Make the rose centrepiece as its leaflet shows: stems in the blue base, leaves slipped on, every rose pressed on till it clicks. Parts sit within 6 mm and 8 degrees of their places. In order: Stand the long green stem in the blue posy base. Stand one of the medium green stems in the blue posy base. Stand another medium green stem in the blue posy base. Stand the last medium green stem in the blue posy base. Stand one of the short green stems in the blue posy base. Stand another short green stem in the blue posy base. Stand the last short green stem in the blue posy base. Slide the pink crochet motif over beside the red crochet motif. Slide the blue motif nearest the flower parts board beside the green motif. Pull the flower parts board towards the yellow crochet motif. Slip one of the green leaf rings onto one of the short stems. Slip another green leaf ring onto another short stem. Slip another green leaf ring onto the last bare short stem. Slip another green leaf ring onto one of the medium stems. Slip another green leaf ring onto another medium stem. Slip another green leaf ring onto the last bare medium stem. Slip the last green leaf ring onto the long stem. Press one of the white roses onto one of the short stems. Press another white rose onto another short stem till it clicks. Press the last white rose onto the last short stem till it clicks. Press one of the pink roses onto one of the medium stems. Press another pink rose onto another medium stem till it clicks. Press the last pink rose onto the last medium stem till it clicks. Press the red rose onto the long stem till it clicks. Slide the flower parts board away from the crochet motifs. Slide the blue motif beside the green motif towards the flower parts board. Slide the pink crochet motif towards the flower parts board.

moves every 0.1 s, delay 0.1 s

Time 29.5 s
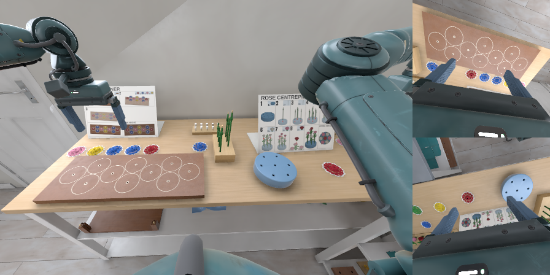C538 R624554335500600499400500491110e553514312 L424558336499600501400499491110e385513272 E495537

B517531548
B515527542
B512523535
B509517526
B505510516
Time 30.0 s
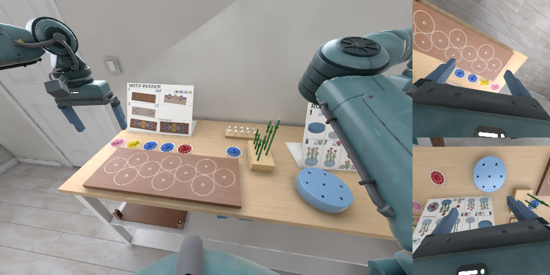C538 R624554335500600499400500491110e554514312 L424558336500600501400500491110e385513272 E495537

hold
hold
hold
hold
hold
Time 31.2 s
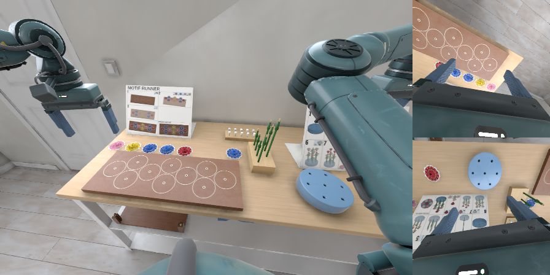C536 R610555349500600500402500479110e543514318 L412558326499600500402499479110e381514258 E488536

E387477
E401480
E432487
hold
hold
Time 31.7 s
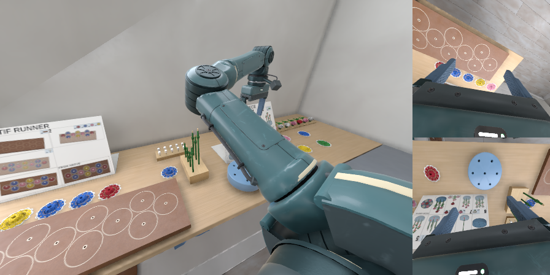C530 R538557386500600500425500434110e494516326 L376561269499600500425499434110e382516195 E459530

hold
hold
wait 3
R502500500
R508501500500501498500
R517501501499501495500
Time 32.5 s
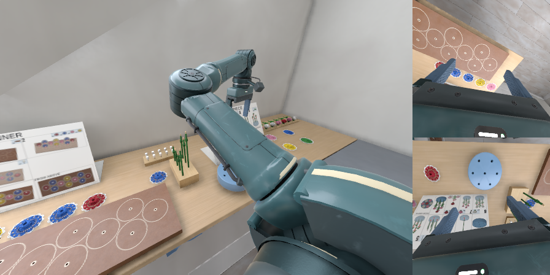C530 R534557387501600500427500432110e492517326 L375561266499600500427499432110e383516191 E457530

R528502501498502491500
R540502501498503488500
R551501499497503485500e512516515
R561497495496504481500e516520519
R568493492494505478500e519523520
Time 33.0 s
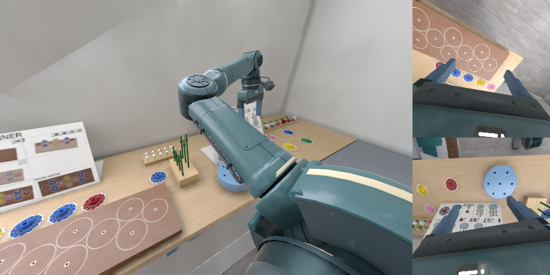C530 R554557387522598495425513435110e498523334 L375561266499600500427499432110e383516191 E457530

R574487488491505475500e523525520
R577480482489505473500e528528521
R578471477486505471500e531531519
R575460473483506468500e535532518
R568450469479507466500e539534516
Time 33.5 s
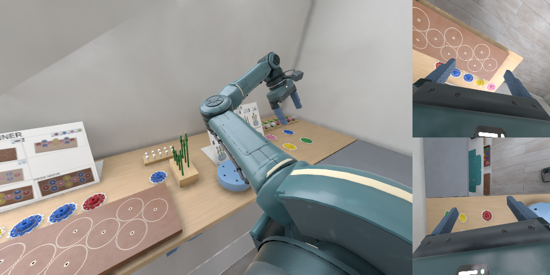C530 R595546378563573473432536436110e514538345 L375561266499600500427499432110e383516191 E457530

R559439468476509465500e544535512
R546430469474510465500e549533509
R531424473471512465500e551531504
R514422480469514465500e555530499
R499425489469516466500e558526494
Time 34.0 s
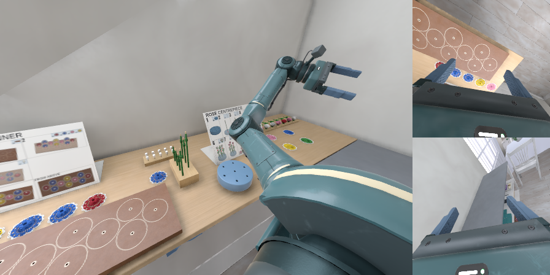C530 R619509362580501440445543428110e540555348 L375561266499600500427499432110e383516191 E457530

R487436498471518468500e559520489
R481450504474518470500e559515485
R480466509478517473500e556509482
R483478510482517476500e550502480
R486486509486515479500e547494480
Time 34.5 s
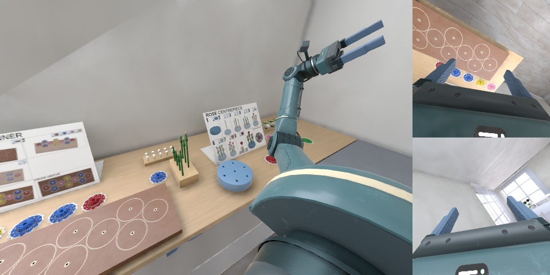C530 R611482363540435436444538427110e570561341 L375561266499600500427499432110e383516191 E457530

R488489507490514481500e541487478
R489490504492513482500e536481481
R488490503493512482500e530479482
R486489503494512482500e525474484
R484488502496511482500e520470486
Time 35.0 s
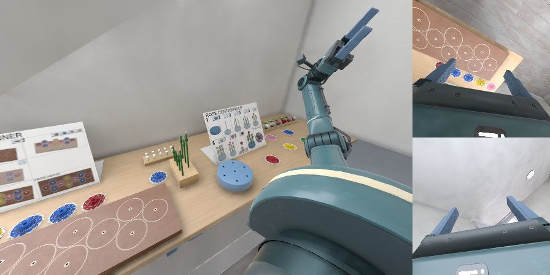C530 R605476366502418443441545433110e586554332 L375561266499600500427499432110e383516191 E457530

R482487501497510483500e515469488
R480488501498509484500e510471489
R479488501499508484500e504470493
R479489501499507485500e502473494
R477489502499506486500
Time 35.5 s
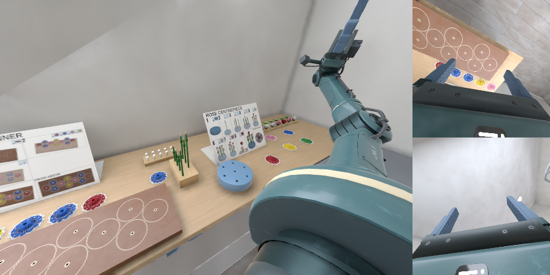C530 R595470367466421450446560441110e593538326 L375561266499600500427499432110e383516191 E457530

R480490500501505488500
R481493501501504489500
R482494501500503491500
R486495501500503493500
R489496501501502494500e494487500
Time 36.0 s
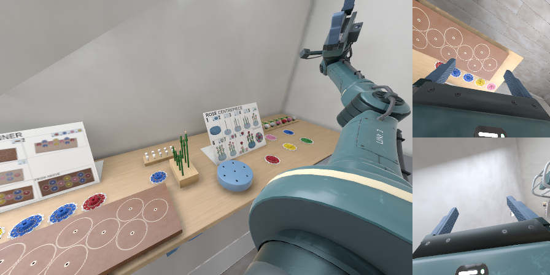C530 R583465368444431454456572446110e592526325 L375561266499600500427499432110e383516191 E457530

R492498501501501496500e495489500
hold
hold
R500500500
hold
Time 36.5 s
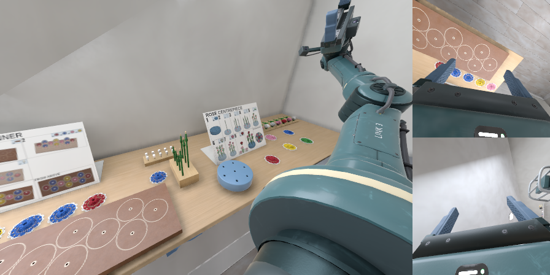C530 R580464368440435454459575447110e590523325 L375561266499600500427499432110e383516191 E457530

hold
hold
R500501500499500499500
R499503501499500498500
R497506503499500497500
R494509505498501496500
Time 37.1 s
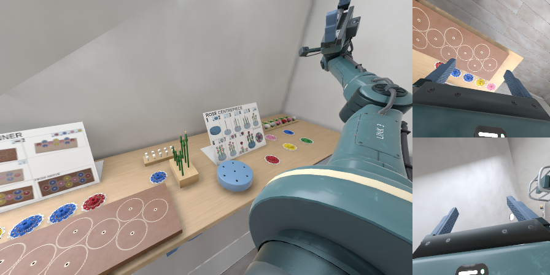C530 R580465368439435455461575447110e590524325 L375561266499600500427499432110e383516191 E457530

R493512505497501495500
R492515505496500495500
R489519507496500493500
R486523508496500492500
R483526508495500491500
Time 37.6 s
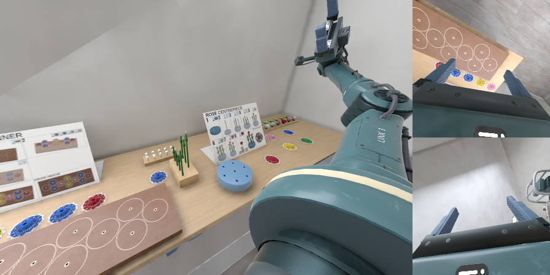C530 R575473372432440459468575442110e593528324 L375561266499600500427499432110e383516191 E457530

R480529508495499490500
R477532508495498488500e503514501
R473536507495498487500e503516503
R469538506497497486500e500516502
R465540503498496485500e499515504
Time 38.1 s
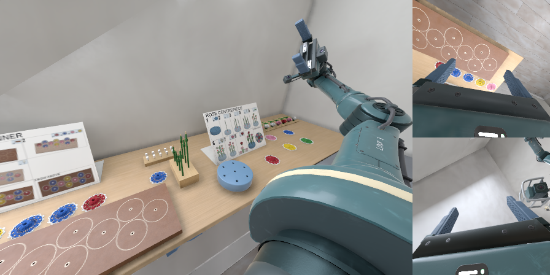C530 R563491376421451462486574435110e595535324 L375561266499600500427499432110e383516191 E457530

R461541501498495484500e499515505
R457543498500494484500e497515505
R454543494502493483500e494513508
R452543491504492481500e492514508
R452541488506492481500e491512509
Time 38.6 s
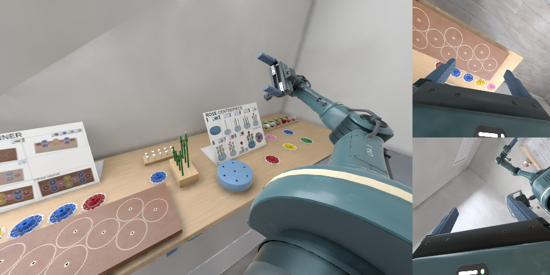C530 R540514374415477452516574435110e592543328 L375561266499600500427499432110e383516191 E457530

R452540485509491481500e489508510 Le501498500
R453540482512491481500e488506511
R449540479516490478500e485503514
R453536480517490479500e483499513 Le501498500
R461532482519491482500e484497512 Le499504500
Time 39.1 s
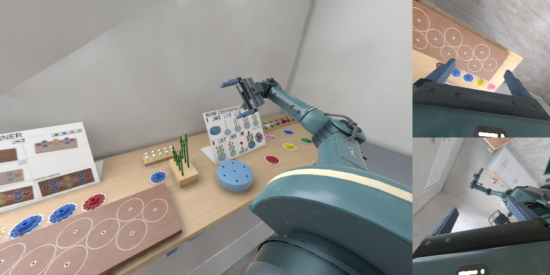C530 R515536365424518438552573457110e585547334 L375561266499600500427499432110e384515191 E457530

R466529484521491483500e485495512
R470526486523492483500e485491510 Le500500500
R474522489525493484500e485490509
R478518493526493485500e485487508
R481515497526493487500e485483507
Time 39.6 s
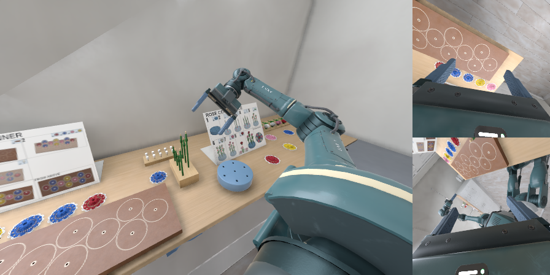C530 R498550357446564445578563497110e576542339 L375561266499600500427499432110e383515191 E457530

R484511501527494488500e488484505
R487506504527495489500e490484503
R490502506526495490500e491481502
R492499508525496491500e492482501
R493495509524496493500e493483500
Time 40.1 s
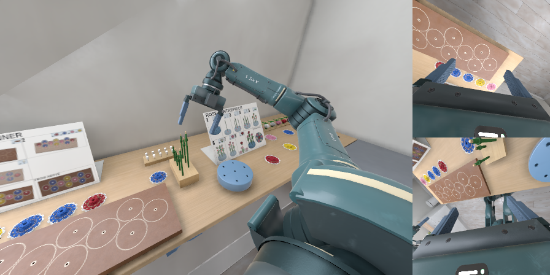C530 R491554358466591476587540529110e571534341 L375561266499600500427499432110e383516191 E457530

R494493509523496494500e494484499
R496491509521497494500e495484498
R497490508518498495500e496485498
R497490507516498496500e497488498
R498491507514498497500e498488497
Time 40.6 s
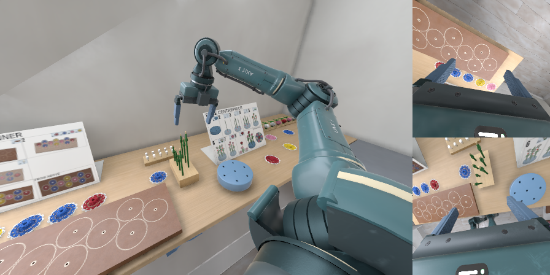C530 R488549364478596516588512547110e568524340 L375561266499600500427499432110e383516191 E457530

R499492505511498497500
R499493504509499498500
R499495503506499499500
R500497501503499499500
hold
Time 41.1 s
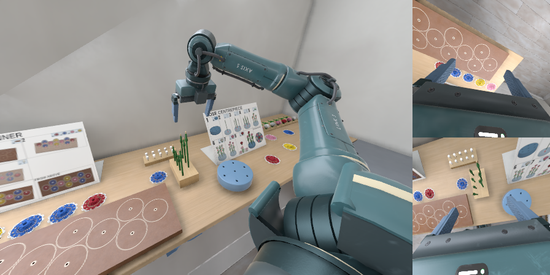C530 R487546366481593532586500550110e567521340 L375561266499600500427499432110e383516191 E457530

R500500500
hold
hold
R499501502500499501500 L501501497
R498502503500497501491 L502502493
R498502504499496500500 L503503491
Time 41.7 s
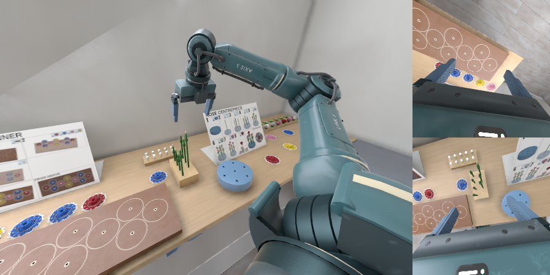C530 R487546366480593532586500552110e567521340 L375561265499600500427499432110e383516191 E457530

R497502505499495499485 L504504489
R496503507499494499500 L505506487
R496504508499492499490 L505507484
R496504509499491499500 L506508481
R494505510498490499491e496498501 L507509478
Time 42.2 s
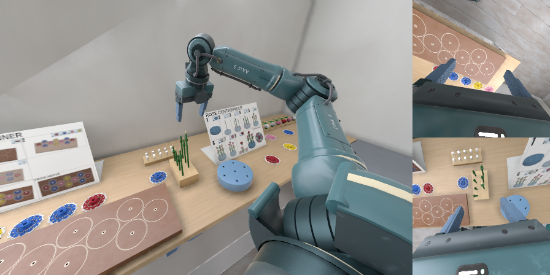C530 R485548370478594527579500561082e566522340 L378564257499600500427499432110e383518184 E457530

R493506511498489499500 L508510475
R493506512499488499490 L508510474
R494506513499487498500 L508511474
R494505512498488498490 L509511474
R493505512499488498500 L509510475
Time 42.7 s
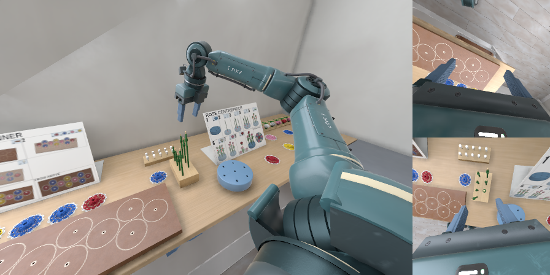C530 R481551377476595518562501579056e561522342 L383570243499600500427500432110e384526167 E457530

R494505511499489499491 L508509477
R495505509499491499500 L506508480
R496505509500492499490 L505507482
R496504507500493499500 L505506485
R497503505500494499490 L504505488
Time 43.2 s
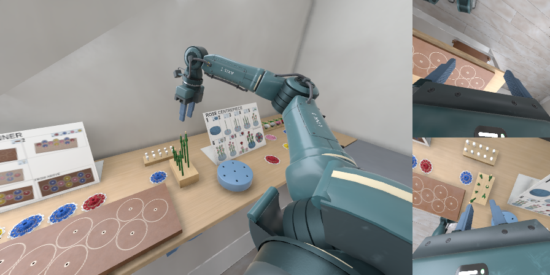C530 R478554382475596513547501588037e557522344 L386574232499600500427500432110e388532157 E457530

R498502504500496499500 L503504491
R498501504499497499500 L503503493
L502502496
R499501501500499500500
hold
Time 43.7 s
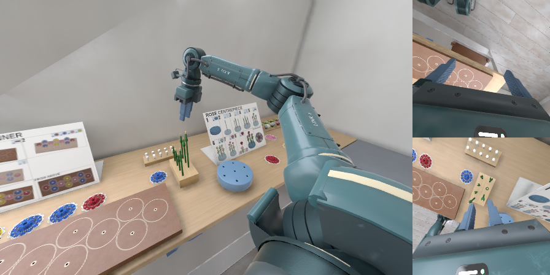C530 R478554383476596510542501591028e554522344 L387576229499600500427500432110e389534154 E457530

hold
R500504500
R500509499
R501517499500499499500
R501523499
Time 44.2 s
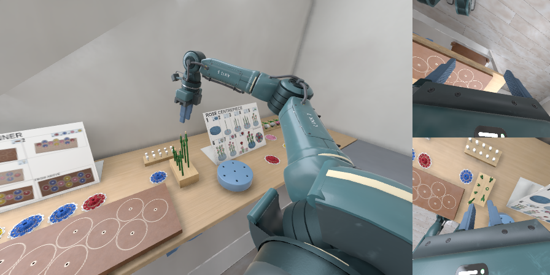C530 R478557383476596511542501591028e555523344 L387576229499600500427500432110e389534154 E457530

R500527500
R500528500
R500527500
R500524500
R500518500e502503500
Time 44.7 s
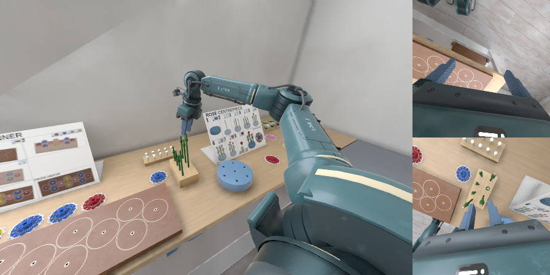C530 R478571383477597510542500591028e557529345 L387576229499600500427500432110e389534154 E457530

R500513500
R500508500
R500505500
hold
hold
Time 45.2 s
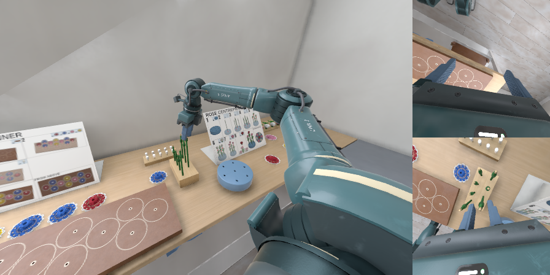C530 R478576383477597510542500591028e558530345 L387575229499600500427500432110e389534154 E457530

R500500500500500500472
hold
hold
hold
hold
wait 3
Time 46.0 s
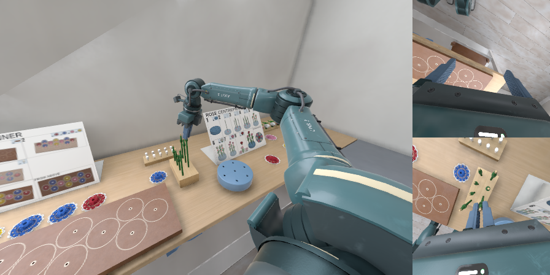C530 R478577383477597510542500591007e558530345 L387575229499600500427500432110e389534154 E457530

hold
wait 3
R500493500
R500485500
R500477500
R502471499
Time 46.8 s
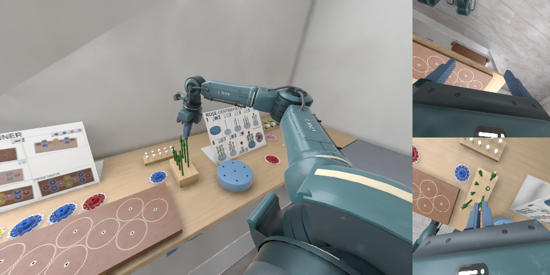C530 R478572383477597510542500591007e557528345 L387575229499600500427500432110e389534154 E457530

R511469497
R523471495500501500500
R539481493500502499500
R551491491500503499500
R557497490500503500500
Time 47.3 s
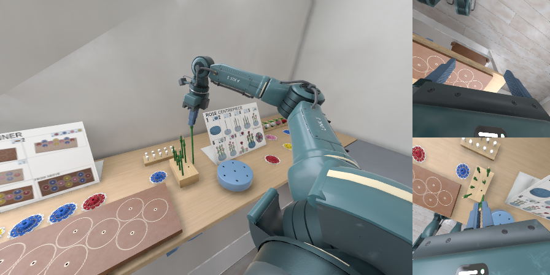C530 R490559381477597511543500590007e569528341 L387576229499600500427500432110e389534154 E457530

R557498490500503500500
R557499490499503500500
R556500490499503499500
R551500490
R544500491500502499500
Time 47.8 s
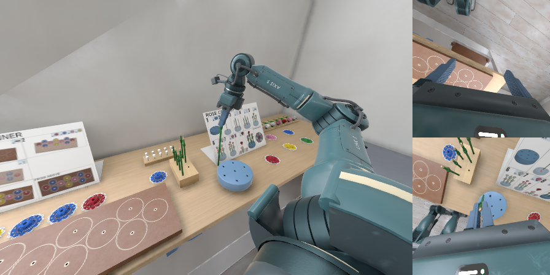C530 R521558375477597513548500587007e590540330 L387575229499600500427500432110e389534154 E457530

R535500494
R527500496500501500500
R519500497500501500500
R513500497
R507500498
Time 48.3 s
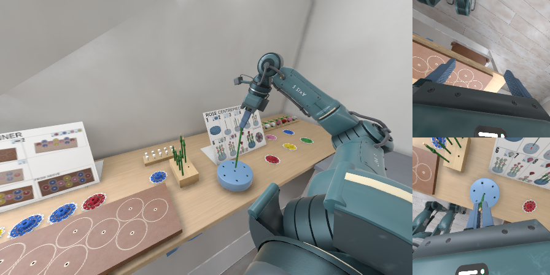C530 R536558373478597514551499586007e596546324 L387575229499600500427500432110e389534154 E457530

R504500499
R502500500
hold
hold
hold
hold
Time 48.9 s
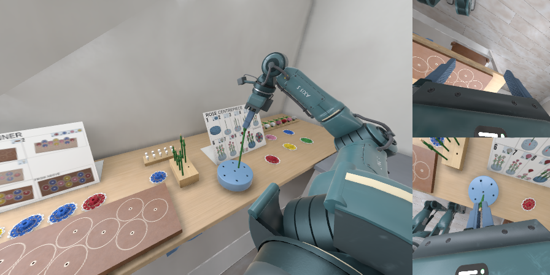C530 R538558372478597514551499586007e597546323 L387575229499600500427500432110e389534154 E457530

R497504503499501500500
R494508505
R493510505
R494510504
R496509502
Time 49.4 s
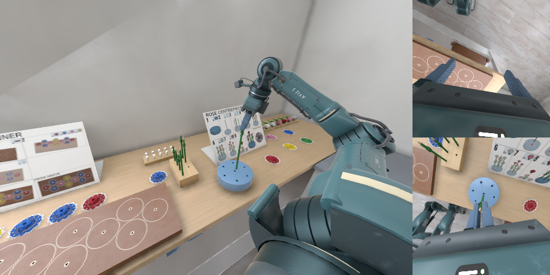C530 R535562374478597513551500586007e596545324 L387575229499600500427500432110e389534154 E457530

R498508501
R500508501
R500509500
R500512500
R500514500
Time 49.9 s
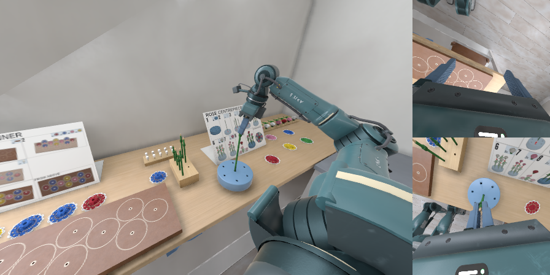C530 R535567374478597513551500586007e597547323 L387575229499600500427500432110e389534154 E457530

R500515500
R500514500
R500511500e501506497
R500508500 Le501496499
hold
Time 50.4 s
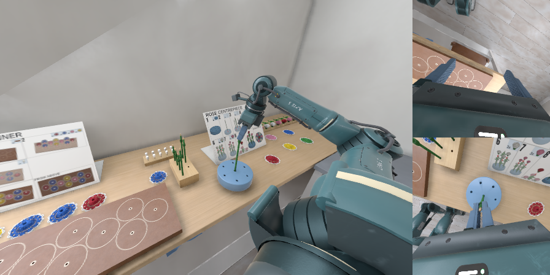C530 R535573375478597513551500586007e598548321 L387575229499600500427500432110e389534154 E457530

hold
hold
hold
R500503500500500500510
R500503500500500500507
hold
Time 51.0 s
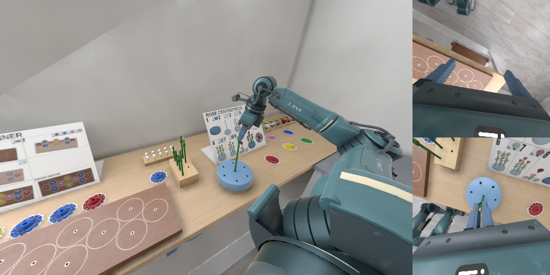C530 R535573374478597513551500586011e598549321 L387576229499600500427500432110e389534154 E457530

hold
R500498500500500500515
R501492500
R500485500
R493479502500499500500
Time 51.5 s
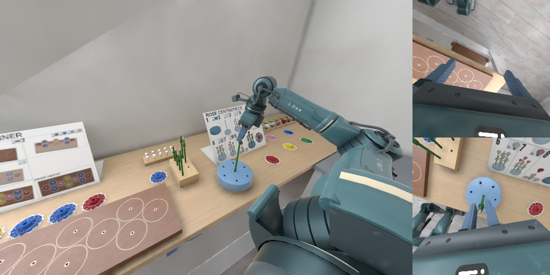C530 R535572374478597513551500586029e598548322 L387576229499600500427500432110e389533154 E457530

R482479504500498500500
R465495505500496500500
R451512504500495500500
R444518500500496500500
R441517494500497500500
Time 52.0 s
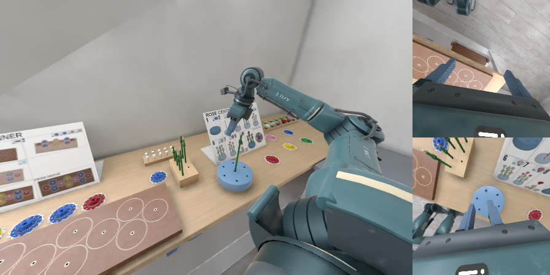C530 R518569376478597512546500589029e587540332 L387576229499600500427499432110e389533154 E457530

R440513491500497500500e467479521
R441511490500497500500
R445507491
R449506491
R458504492
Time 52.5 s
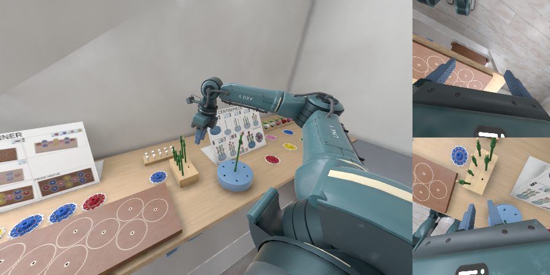C530 R487575371478597510542500591029e568530342 L387576229499600500427499432110e389533154 E457530

R468504494
R479503496
R486502498
R491501499
R495500499500499501500
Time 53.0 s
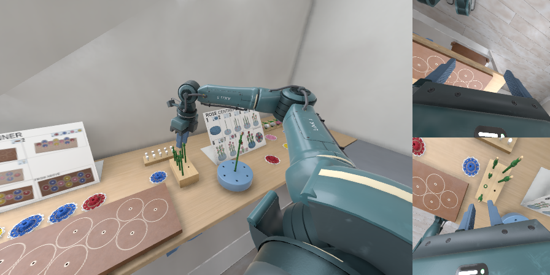C530 R474577369478597511542500591029e558528345 L387576229499600500427499432110e389533154 E457530

R498500499
hold
hold
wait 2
R500504500
R500508500
